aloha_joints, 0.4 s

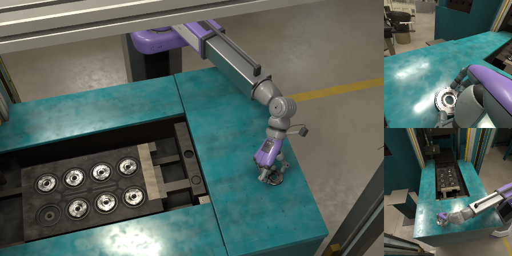R joints -16 94 236 144 67 -80, 879 136 147, 43 19 -88, 38 -93 -2, 26, tips 16 15 108, 16 78 106, 6 35 83, -9 31 76, -18 32 67. Torso joints 570. Base. Camera 1486 -363 1475, -54 19 -82, 32 95 1
[-0.276, 1.641, 0.236, 2.513, 1.173, -1.398, 0.28, 0.016, 0.015, 0.108, 0.016, 0.078, 0.106, 0.006, 0.035, 0.083, -0.009, 0.031, 0.076, -0.018, 0.032, 0.067, 0.570, 0.000, 0.000, 0.000]

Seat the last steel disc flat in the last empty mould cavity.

[-0.237, 1.685, 0.228, 2.533, 1.197, -1.448, 0.11, 0.016, 0.022, 0.106, 0.017, 0.073, 0.104, 0.006, 0.034, 0.081, -0.009, 0.030, 0.072, -0.017, 0.032, 0.066, 0.570, 0.000, 0.000, 0.000]
